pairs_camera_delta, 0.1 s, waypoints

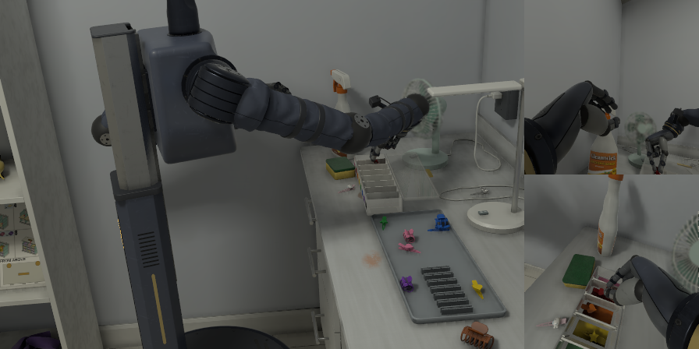R 321 -54 1812, -35 86 38, 3 -40 92, 0, tips 15 39 125, 16 56 126, 7 45 65, -10 42 58, -22 41 52. L 69 -218 1820, 98 12 -13, -13 99 -9, 15, tips 15 -32 124, 21 -62 125, 4 -62 125, -13 -62 121, -28 -64 109. Base. Camera 753, -8 -92 -39

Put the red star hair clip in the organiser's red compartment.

R: position x=-1 y=-7 z=-9 grip=+2 thumb thumb_x=+0 thumb_y=-4 thumb_z=+0 index index_x=+0 index_y=+4 index_z=+0 middle middle_x=+0 middle_y=+0 middle_z=+0 ring ring_x=+0 ring_y=+0 ring_z=+0 little little_x=+1 little_y=+0 little_z=+0 | L: position x=+0 y=+0 z=+0 grip=+1 thumb thumb_x=+1 thumb_y=+0 thumb_z=+0 middle middle_x=+0 middle_y=+0 middle_z=+0 ring ring_x=+0 ring_y=+0 ring_z=+1 little little_x=+0 little_y=+0 little_z=+0 | base forward=+0 left=+0 turn_left=+0.0
